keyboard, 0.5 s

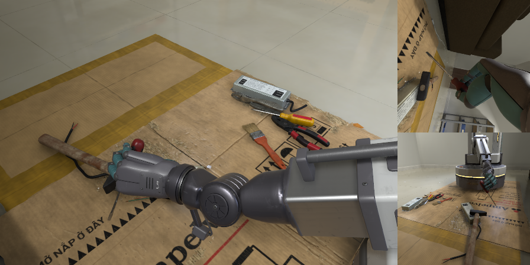R -135 465 405, -37 42 83, -93 -24 -29, 16, tips 16 30 121, 20 62 123, 6 60 123, -13 55 119, -28 56 107. Camera 655, 0 68 73, 100 0 0

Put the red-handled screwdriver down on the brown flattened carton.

> a10 f1 s5 i15 q10 l6 x15
